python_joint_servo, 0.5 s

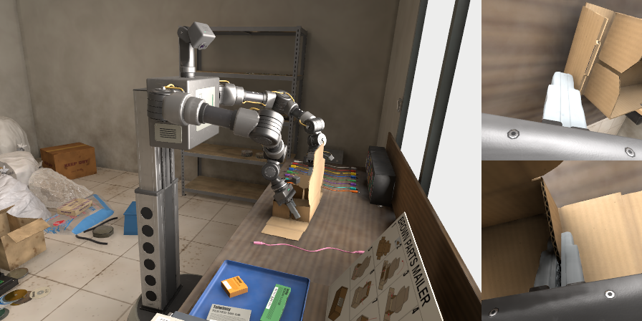R joints 85 2 -124 95 -65 -44 15, 558 -86 32, 58 -9 -81, -15 -99 0, 2. L joints 85 38 -113 73 -47 31 -56, 578 258 67, -7 -52 -85, -12 -84 52, 0. Torso joints 834. Base. Camera 638 -1297 611, -25 93 -29, 96 27 3
right.servo_j([1.476, 0.039, -2.163, 1.666, -1.137, -0.762, 0.263])
right.gripper.move(0.002)
left.servo_j([1.477, 0.659, -1.972, 1.266, -0.813, 0.537, -0.977])
left.gripper.move(0.000)
torso.move(0.834)
base.move(0.000, 0.000, 0.000)

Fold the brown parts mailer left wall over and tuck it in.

right.servo_j([1.448, 0.016, -2.198, 1.632, -1.136, -0.847, 0.291])
right.gripper.move(0.000)
left.servo_j([1.487, 0.668, -1.923, 1.299, -0.814, 0.580, -0.940])
torso.move(0.833)
